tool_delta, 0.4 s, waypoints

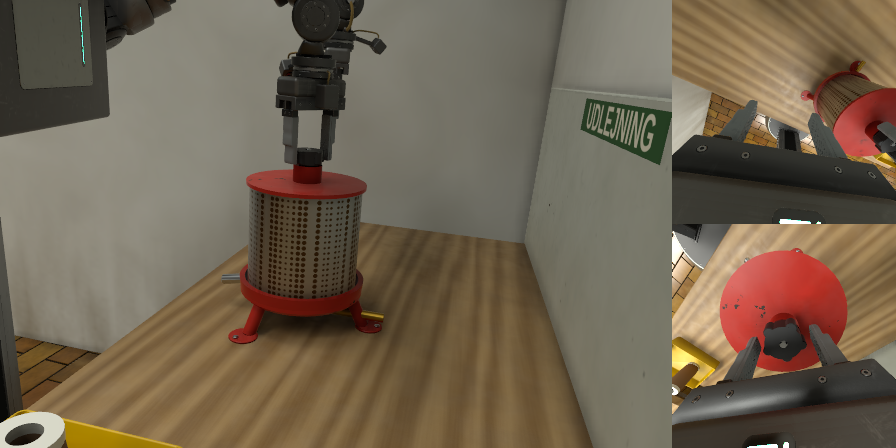R -36 135 854, 0 100 0, 69 0 73, 69. L 1 80 1092, 0 100 0, 1 0 -100, 72. Base. Camera 426, 2 28 96, 100 -7 0

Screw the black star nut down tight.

R500500501500500500461 L500499500500500501500 B500500500
